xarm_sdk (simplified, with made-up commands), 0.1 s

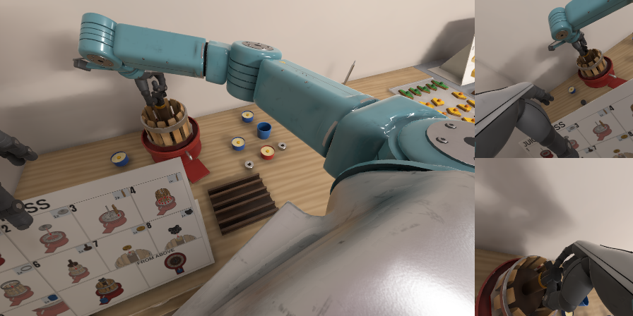R 623 -214 1070, 0 0 -100, 53 -85 0, 14, tips 13 26 107, 19 66 109, 6 45 63. L 400 70 1184, 0 1 -100, -99 16 0, 96, tips 15 12 123, 21 -106 124, 4 -106 125. Base. Head -43 52. Camera 107 -52 1406, 45 -42 -78, -68 -73 0
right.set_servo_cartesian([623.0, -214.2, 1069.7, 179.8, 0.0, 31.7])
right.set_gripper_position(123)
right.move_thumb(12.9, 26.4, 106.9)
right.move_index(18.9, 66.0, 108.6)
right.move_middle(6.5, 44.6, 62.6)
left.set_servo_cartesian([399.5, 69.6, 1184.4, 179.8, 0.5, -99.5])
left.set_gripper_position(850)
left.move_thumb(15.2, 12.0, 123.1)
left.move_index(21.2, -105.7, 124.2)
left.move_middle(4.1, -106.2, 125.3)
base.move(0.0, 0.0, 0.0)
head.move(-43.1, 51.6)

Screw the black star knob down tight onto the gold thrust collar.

right.set_servo_cartesian([623.4, -213.9, 1070.2, 179.8, 0.0, 36.0])
right.set_gripper_position(0)
right.move_thumb(18.4, 32.4, 104.9)
right.move_index(19.2, 58.2, 105.8)
right.move_middle(6.5, 44.6, 63.4)
left.set_servo_cartesian([399.7, 69.6, 1184.4, 179.8, 0.5, -99.4])
head.move(-43.0, 51.6)
